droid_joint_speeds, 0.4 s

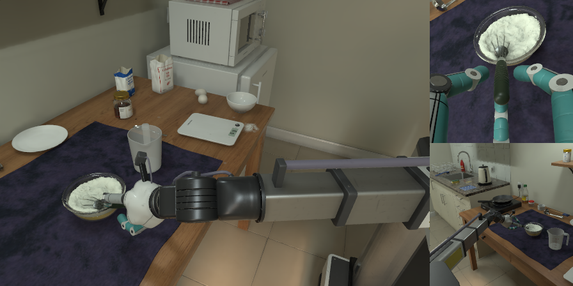R joints 61 112 112 -43 -50 -165, 343 -781 110, -14 -82 -56, -57 53 -63, 35, tips 0 -25 146, 22 13 146, -22 13 146. Torso joints 528. Camera 695 -427 598, -77 -31 -56, -40 92 5

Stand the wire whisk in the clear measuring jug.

[0.01, 0.005, 0.005, 0.04, 0.00, -0.03, 0.84, 0.000, 0.009, -0.001, -0.006, -0.005, -0.002, 0.006, -0.003, -0.002, 0.000]
